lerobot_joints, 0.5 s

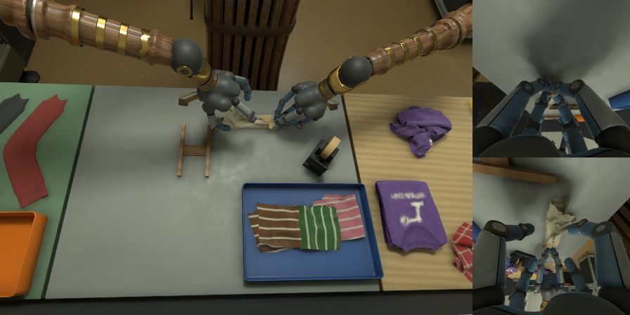R joints 54 81 -130 135 58 -42 -54, 381 -59 97, -5 48 -88, -78 52 33, 96, tips 0 -58 179, 58 0 179, 0 57 179, -57 0 179. L joints 81 63 -136 132 50 -48 -67, 364 103 33, 5 -54 -84, 65 66 -38, 4, tips 0 12 179, 13 -1 180, -1 -11 181, -13 -1 180. Torso joints 427. Base. Camera 824 -112 800, -37 7 -93, 1 100 7
{"right_j1.pos": 53.8, "right_j2.pos": 80.9, "right_j3.pos": -129.7, "right_j4.pos": 134.7, "right_j5.pos": 57.7, "right_j6.pos": -41.8, "right_j7.pos": -54.0, "right_grip.pos": 49, "right_thumb_x.pos": 0.0, "right_thumb_y.pos": -58.2, "right_thumb_z.pos": 179.3, "right_index_x.pos": 57.9, "right_index_y.pos": -0.1, "right_index_z.pos": 179.1, "right_middle_x.pos": -0.1, "right_middle_y.pos": 57.4, "right_middle_z.pos": 178.9, "right_ring_x.pos": -57.5, "right_ring_y.pos": 0.2, "right_ring_z.pos": 179.0, "left_j1.pos": 80.8, "left_j2.pos": 63.2, "left_j3.pos": -136.4, "left_j4.pos": 132.0, "left_j5.pos": 50.4, "left_j6.pos": -48.4, "left_j7.pos": -67.2, "left_grip.pos": 2, "left_thumb_x.pos": 0.0, "left_thumb_y.pos": 12.3, "left_thumb_z.pos": 179.1, "left_index_x.pos": 13.5, "left_index_y.pos": -0.9, "left_index_z.pos": 180.3, "left_middle_x.pos": -0.6, "left_middle_y.pos": -11.1, "left_middle_z.pos": 181.0, "left_ring_x.pos": -13.2, "left_ring_y.pos": -0.8, "left_ring_z.pos": 180.4, "t1.pos": 427.3, "forward.pos": 0.0, "left.pos": 0.0, "turn_left.pos": 0.0}

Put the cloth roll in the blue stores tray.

{"right_j1.pos": 55.0, "right_j2.pos": 77.8, "right_j3.pos": -130.4, "right_j4.pos": 134.9, "right_j5.pos": 53.4, "right_j6.pos": -43.8, "right_j7.pos": -50.3, "right_grip.pos": 49, "right_thumb_x.pos": 0.0, "right_thumb_y.pos": -57.9, "right_thumb_z.pos": 179.2, "right_index_x.pos": 57.6, "right_index_y.pos": -0.1, "right_index_z.pos": 179.1, "right_middle_x.pos": -0.1, "right_middle_y.pos": 56.7, "right_middle_z.pos": 179.3, "right_ring_x.pos": -56.7, "right_ring_y.pos": 0.2, "right_ring_z.pos": 179.0, "left_j1.pos": 80.8, "left_j2.pos": 63.2, "left_j3.pos": -136.4, "left_j4.pos": 132.1, "left_j5.pos": 50.4, "left_j6.pos": -48.4, "left_j7.pos": -67.2, "left_grip.pos": 0, "left_thumb_x.pos": 0.0, "left_thumb_y.pos": -12.2, "left_thumb_z.pos": 162.6, "left_index_x.pos": -23.4, "left_index_y.pos": 0.0, "left_index_z.pos": 152.4, "left_middle_x.pos": 0.5, "left_middle_y.pos": 26.8, "left_middle_z.pos": 151.3, "left_ring_x.pos": 25.9, "left_ring_y.pos": 0.0, "left_ring_z.pos": 151.8, "t1.pos": 427.4, "forward.pos": 0.0, "left.pos": -0.2, "turn_left.pos": 0.0}
